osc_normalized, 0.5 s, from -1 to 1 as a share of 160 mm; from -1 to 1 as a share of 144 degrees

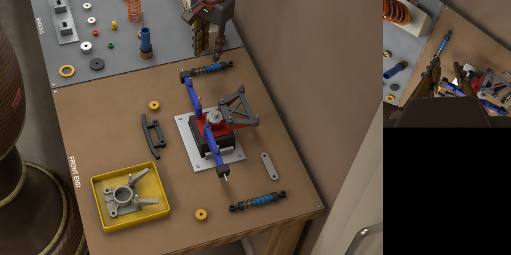R 652 165 124, 0 0 -100, 86 -51 0, 33. Camera 738 -822 1191, -7 57 -82, 99 15 2

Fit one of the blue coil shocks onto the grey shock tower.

[0.033, 0.227, -0.371, -0.002, 0.002, -0.197, 0.50]
